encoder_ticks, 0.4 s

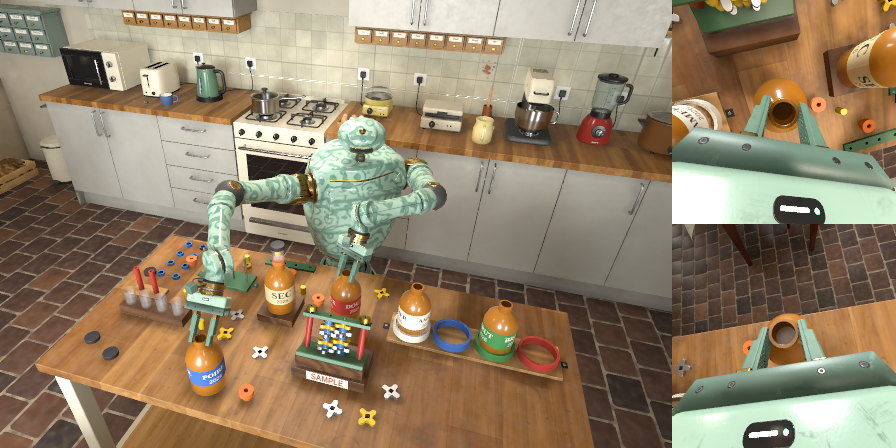R joints -33 122 24 65 109 -47 -131, 642 -655 190, 55 -37 -75, -55 -84 1, 38. L joints 116 -11 -88 70 -112 87 -4, 511 -197 192, 17 -33 -93, -87 -49 1, 37. Torso joints 221. Base. Camera 1547 -607 1106, -79 28 -54, 33 94 2
1674,3434,2323,2783,3291,1511,552,38,3363,1923,1047,2840,779,3038,2002,37,221,0,0,2048

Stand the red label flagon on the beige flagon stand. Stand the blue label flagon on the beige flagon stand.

1864,3412,2307,2898,3289,1384,579,0,3421,2015,1080,2957,776,3091,2073,27,222,0,0,2048
